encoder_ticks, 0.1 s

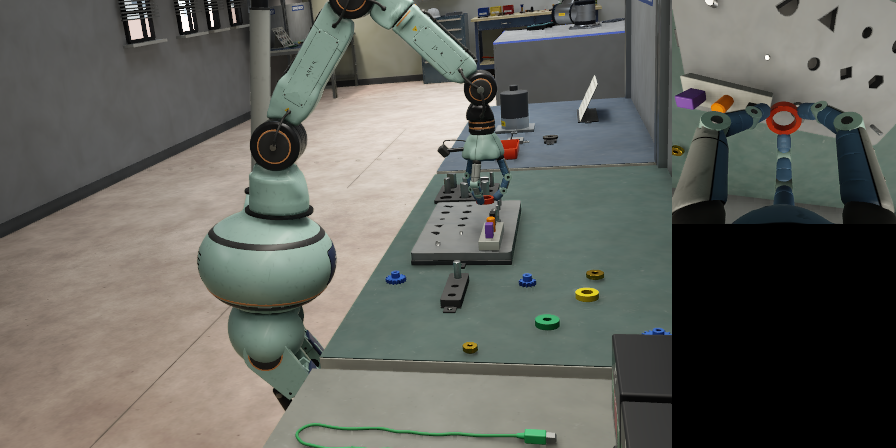R joints 12 21 109 2 44 -68, 437 -93 90, -1 0 -100, 58 81 -1, 37, tips 0 -26 146, 23 13 146, -23 13 146. Torso joints 282. Base. Camera 30 -1770 572, 3 96 -29, 99 -7 -11
2181,2285,3288,2070,2545,1279,37,0,-26,146,23,13,146,-23,13,146,282,0,0,2048

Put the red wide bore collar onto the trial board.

2153,2316,3251,2069,2548,1350,22,0,-15,142,7,4,139,-8,5,139,282,0,0,2048
